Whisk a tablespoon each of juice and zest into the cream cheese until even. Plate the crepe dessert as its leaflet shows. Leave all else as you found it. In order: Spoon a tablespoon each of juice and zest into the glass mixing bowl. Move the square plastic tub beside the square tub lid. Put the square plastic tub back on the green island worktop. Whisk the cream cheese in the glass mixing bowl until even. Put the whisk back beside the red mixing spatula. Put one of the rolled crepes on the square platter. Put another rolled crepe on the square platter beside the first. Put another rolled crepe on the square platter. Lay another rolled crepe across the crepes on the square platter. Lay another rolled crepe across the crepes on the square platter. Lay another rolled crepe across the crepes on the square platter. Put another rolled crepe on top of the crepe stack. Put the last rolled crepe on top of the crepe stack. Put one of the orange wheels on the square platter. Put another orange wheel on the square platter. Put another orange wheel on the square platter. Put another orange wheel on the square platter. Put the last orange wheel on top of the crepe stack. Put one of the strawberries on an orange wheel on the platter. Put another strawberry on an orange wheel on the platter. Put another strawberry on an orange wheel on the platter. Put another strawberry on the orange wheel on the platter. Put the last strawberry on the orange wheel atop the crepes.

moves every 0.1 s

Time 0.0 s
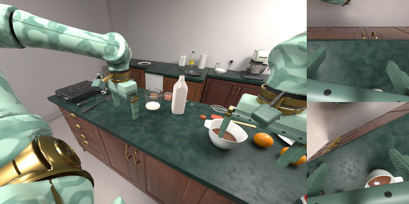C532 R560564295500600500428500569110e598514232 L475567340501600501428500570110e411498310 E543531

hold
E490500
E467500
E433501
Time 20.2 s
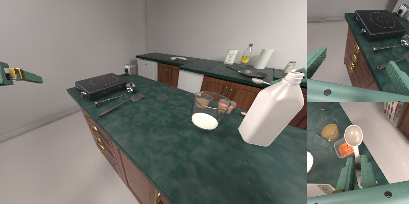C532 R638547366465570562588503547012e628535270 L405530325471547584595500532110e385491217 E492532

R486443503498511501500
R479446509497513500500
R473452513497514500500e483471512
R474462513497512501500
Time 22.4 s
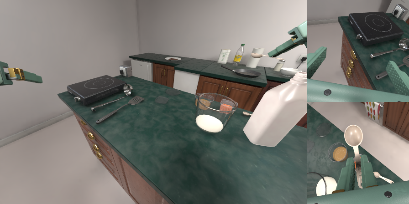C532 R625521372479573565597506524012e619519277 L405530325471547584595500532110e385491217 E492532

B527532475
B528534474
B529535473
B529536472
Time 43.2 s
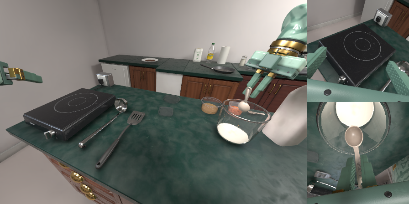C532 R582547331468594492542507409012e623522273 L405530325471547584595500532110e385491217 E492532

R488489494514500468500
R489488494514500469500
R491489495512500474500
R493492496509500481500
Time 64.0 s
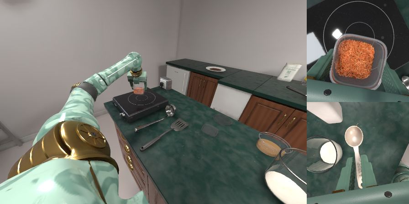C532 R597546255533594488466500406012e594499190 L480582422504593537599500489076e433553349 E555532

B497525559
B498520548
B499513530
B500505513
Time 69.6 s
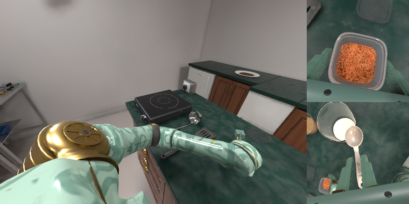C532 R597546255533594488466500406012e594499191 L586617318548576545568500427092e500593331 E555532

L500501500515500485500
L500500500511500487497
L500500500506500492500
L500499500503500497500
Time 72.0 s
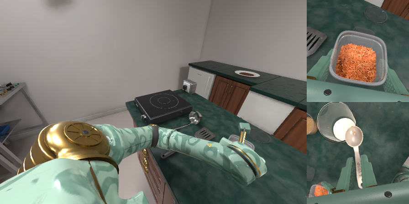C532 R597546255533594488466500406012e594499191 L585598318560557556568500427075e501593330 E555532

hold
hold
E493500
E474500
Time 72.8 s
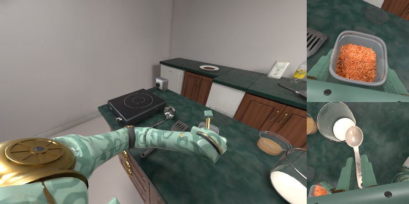C533 R584546283535594499496500400012e601499221 L555598339540557571587500451075e470593326 E537532

E345505
E344505
E353505
E374504
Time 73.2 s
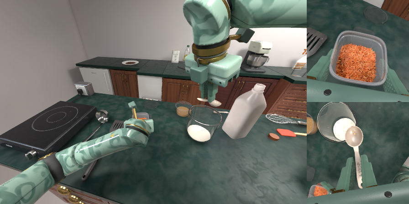C534 R535545323529594520557500418012e586499283 L477597350489557581599500513075e418593289 E501534

E403503
E439502
hold
hold
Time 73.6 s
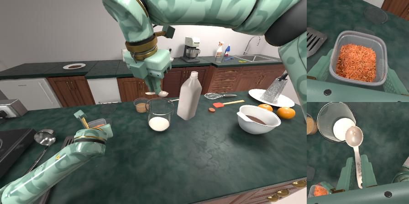C535 R502545329521594528581500441012e563498308 L439597336463557573589500545075e403592258 E481534

hold
hold
hold
hold
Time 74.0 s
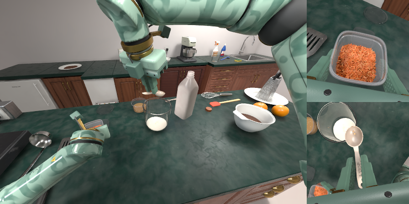C535 R500545329520594528581500442012e562498309 L437597335462557573589500546075e402592257 E481534

R500498505 L512493504502505500500
R501495512 L525486508503512500500
R501493519499499500500 L539479513505519500500
R501491524499498501500 L547475515506523500500
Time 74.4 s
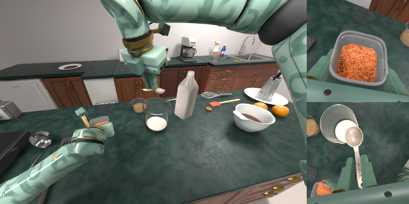C535 R501544334520594528582499442012e561498309 L446592338473555579595499533075e402589260 E481534

R501491526 L552472516507525499500
R502491526500499501500 L553472516507526499500
R501491525 L553472515507526500500
R501490525500499500500 L553472514507526500500
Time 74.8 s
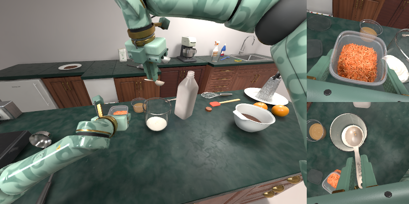C535 R501540345519594527583500444012e560498309 L468581344504547588600497497075e404580267 E481534

R501490526500498500500 L553472514507526500500
R501491525500498501500 L552473513507526499500
R500494521499499501500 L550475514507526499500e510483514
R499498516 L547478516507524499500e513486513
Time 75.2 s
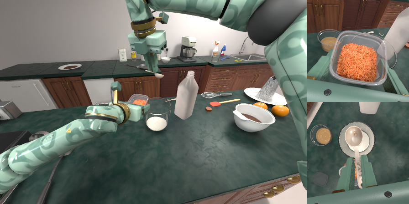C535 R502536355517595526584499445012e556498309 L489571350536539585592499461075e407572274 E481534

R497503508 L537485521511515497500
R496507501499499501500 L528491525515506493500
R495510494 L521498527517502491500
R495512491499500501500 L518500528517500490500
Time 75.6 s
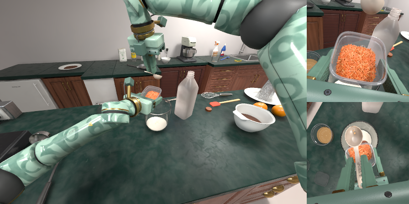C535 R500539356516596525584499446012e555500310 L502567360550520584586500449075e416576276 E481534

R495513490499500501500 L515502527515500491500
R495512490498500501500 L514502523513500493500
R497506494 L508501513508500496500
R499502497
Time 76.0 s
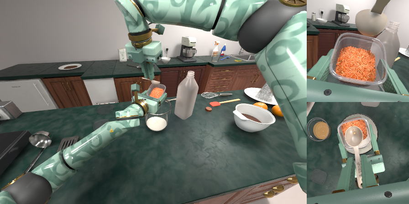C535 R498544353515596523584499446012e555502312 L508567369552501586586501448075e427584275 E481534

hold
L499500499
hold
hold
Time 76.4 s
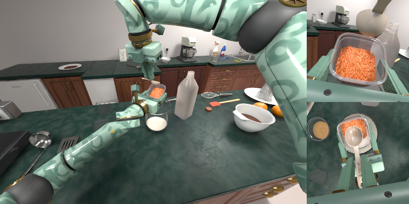C535 R498544353515596523584499446012e556502312 L508568369551499586586500449075e427585275 E481534

hold
R500507499494500504500
R499515499488499507500
R500520501484498509500
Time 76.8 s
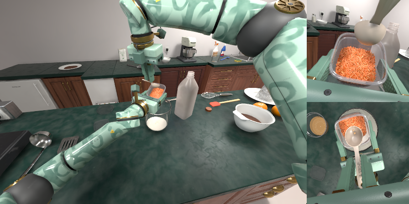C535 R498546353512598518584499446012e557505314 L508567369551499586586500449075e427585275 E481534

R501520502485498509500
R503518503488499507500
R504516504492500505500
R504513506
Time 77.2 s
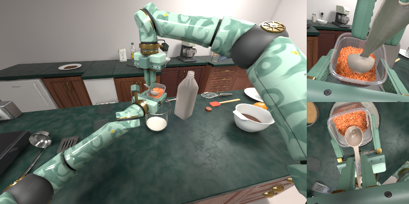C535 R499555355500600498585499448012e560513318 L508568369551499586586500449075e427585275 E481534

R504510507499500501500
R505504509502500499500
R506498510505500497500
R507494510508500496500
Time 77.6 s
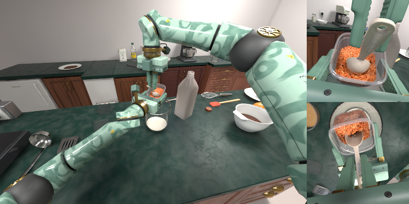C535 R501557358500600498585499448012e560514318 L508568369551499586586500449075e427585275 E481534

R506492509511500494500
R504494505515500491500
R501495501518500490500 L500499499
R498495495518500490500
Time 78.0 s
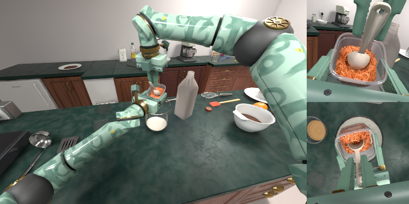C535 R503555361512598519585500448012e560510316 L508568369551499586586500449075e427585275 E481534

R495493491516500491500
R494490489513500492500
R493487487510500493500
R493484487508500495500
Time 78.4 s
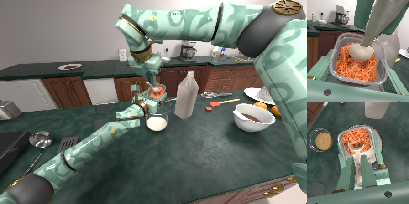C535 R500551357523590537585500448012e556504313 L508568369551499586586500449075e427585275 E481534

R494484488506500497500
R497489493503500498500
hold
hold
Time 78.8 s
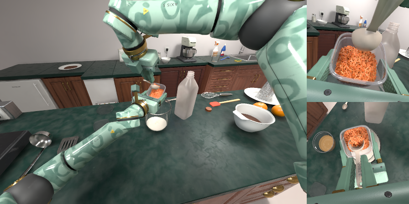C535 R498547354526587542585500448012e554500311 L508568369551499586586500449075e427585275 E481534

hold
R500499499
hold
R500498499 L499499498
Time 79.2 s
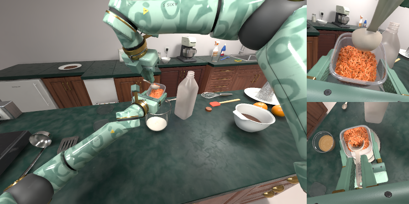C535 R498547354526587542585499448012e554500310 L508568369551499586586500449075e427585275 E481534

R500491500 L495499491
R500485500 L490499482
R500487501501500500500 L485499473495500503500
R501495502503499499500 L482499468488500506500e468486496
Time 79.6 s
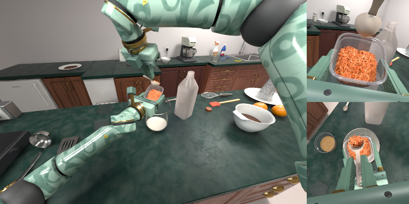C535 R498543354526587542585500448012e553498309 L504568363551502586586500449075e421586273 E481534

R502502504504499498500 L480499464483500509500
R502506505503500499500 L480499462481500511500
R501511506501507501500 L482500466483500510500
R501516508499515503500 L485500472486500508500
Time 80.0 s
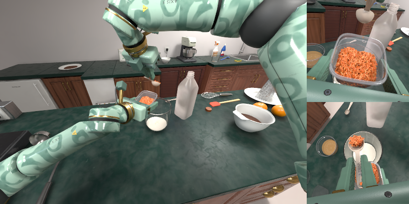C535 R499545357528585544584501445012e553500310 L495567348549529582586500449075e407575272 E481534

R499520509496521505500 L489500479490500506500
R497522509495524506500 L491499483492500505500
R496522508495525507500 L492500484493501504500
R496522507495526507500 L491500484493501504500
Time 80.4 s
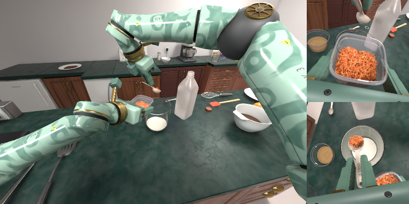C535 R498553360533589531565502424012e546507313 L492568341546541579586500449075e402569272 E481534

R497522508494526507500 L491499484493500504500
R498522508495526507500 L492499485494500504500
R499518507497525508500 L495499490496500502500
R501514506499524509500 L498499496498500501500
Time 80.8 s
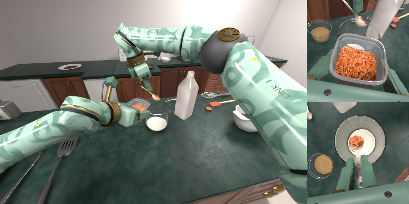C535 R497563364530595510528501404012e540515317 L488568335544551574586500449075e399564271 E481534

R503511505500524510500
R505511505500524510500 L501500499
R505510505500523510500
R504510504500523509500
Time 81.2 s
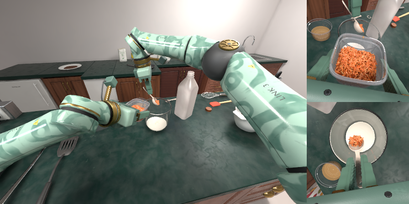C535 R499568366518598501493502400012e545521320 L488568335544551574586500449075e399563271 E481534

R503509504501523509500
R504510505501523510500
R506508503502516512500
R508506500504509515500
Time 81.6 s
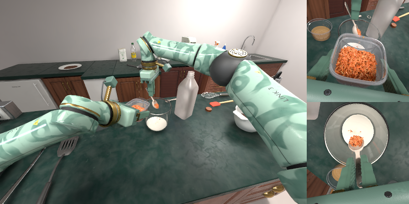C535 R500572368506600499465501406012e555526323 L488568335544551574586500449075e399563271 E481534

R509503497506504518500e552522504
R509502496507502520500e555527500
R510501495508500520500e553528496
R510501495508499519500
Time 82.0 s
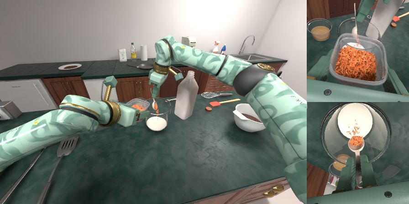C535 R504573367477597510460500408012e576536322 L488568335544551574586500449075e399563271 E481534

R510501495508500520500
R509503495508500521500
R510504495508500522500
R510505495509499523500
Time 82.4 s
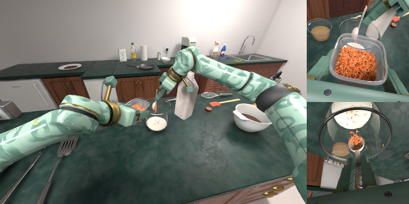C535 R508574365450584522460500408012e595548316 L488568335544551574586500449075e399563271 E481534

R510505495509499524500
R510504495509500524500
R510503495509500521500
R508502496508500517500
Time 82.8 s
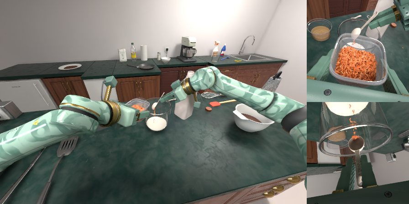C535 R512576363427560531460500408012e610558304 L488568335544551574586500449075e399563271 E481534

R505501498505500511500
hold
hold
hold
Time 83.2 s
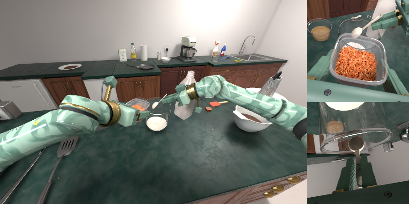C535 R514576363421551534460500408012e614560300 L488568335544551574586500449075e399563271 E481534

hold
hold
hold
L500499499
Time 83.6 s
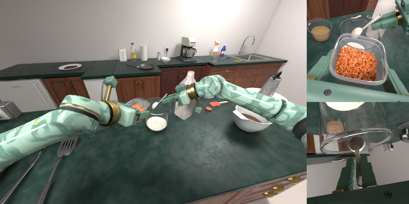C535 R514576363421551534460500408012e614560300 L488568335544551574586500449075e399563271 E481534

hold
hold
hold
hold
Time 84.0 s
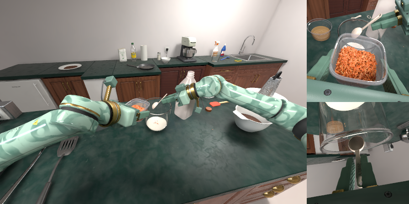C535 R514576363421551534460500408012e614560300 L488568335544551574586500449075e399563271 E481534

hold
hold
hold
hold
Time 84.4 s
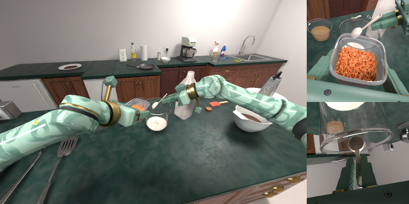C535 R514576363421551534460500408012e614560300 L488568335544551574586500449075e399563271 E481534

hold
hold
hold
hold
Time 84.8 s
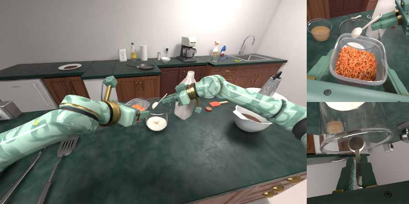C535 R514576363421551534460500408012e614560300 L488568335544551574586500449075e399563271 E481534

hold
hold
hold
hold
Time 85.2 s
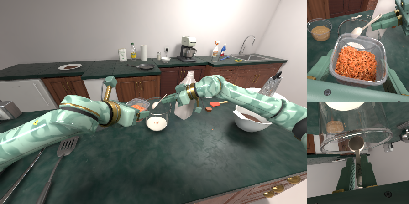C535 R514576363421551534460500408012e614560300 L488568335544551574586500449075e399563271 E481534

R497493500497500494500
R494486502493501487500
R490477504490501479500
R489472505488501473500
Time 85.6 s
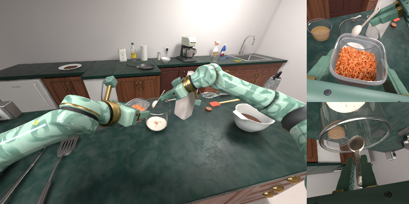C535 R512573364428562531460498408012e606555307 L488568335544551574586500449075e399563271 E481534

R489468506486502470500
R489467508485502469500 L500499499
R491471513487501469500
R493474518488500470500
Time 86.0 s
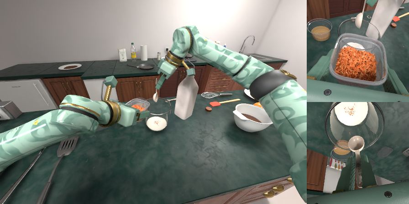C535 R507559368466593513457497410012e581534321 L488567335544551574586500449075e399563271 E481534

R495479519490500474500
R497484515493500481500
R499490508497500489500
R501496503
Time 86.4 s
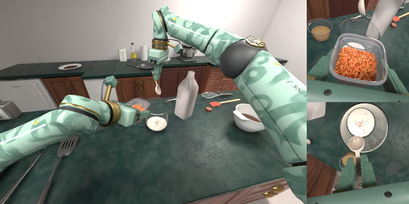C535 R506553374493600501456498410012e556519320 L488568335544551574586500449075e399563271 E481534

hold
R501500500
hold
hold
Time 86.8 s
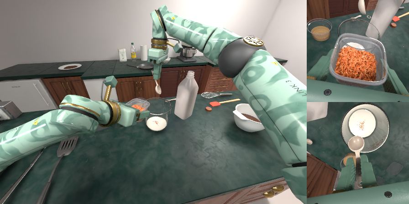C535 R506553374494600502456499410012e555519320 L488567335544551574586500449075e399563271 E481534

hold
R499500499
hold
hold
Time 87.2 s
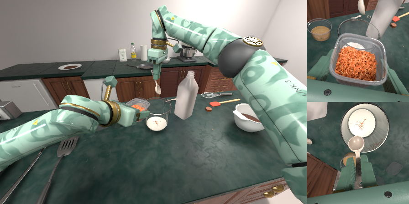C535 R506553374494600502457499410012e555519320 L488567335544551574586500449075e399563271 E481534

hold
hold
hold
hold
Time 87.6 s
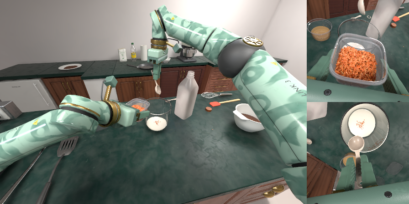C535 R506553374494600502457499410012e555519320 L488567335544551574586500449075e399563271 E481534

hold
hold
hold
hold
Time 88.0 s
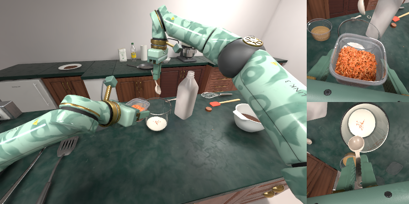C535 R506553374494600502457499410012e555519320 L488567335544551574586500449075e399563271 E481534

hold
hold
hold
hold
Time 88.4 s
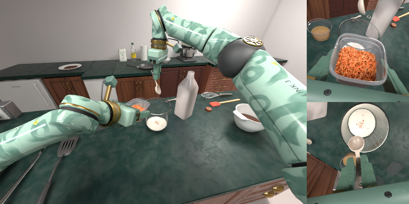C535 R506553374494600502457499410012e555519320 L488567335544551574586500449075e399563271 E481534

hold
hold
R500499492501495496500 L489506501500499500500
R500497484503488492500 L477513502499498500500
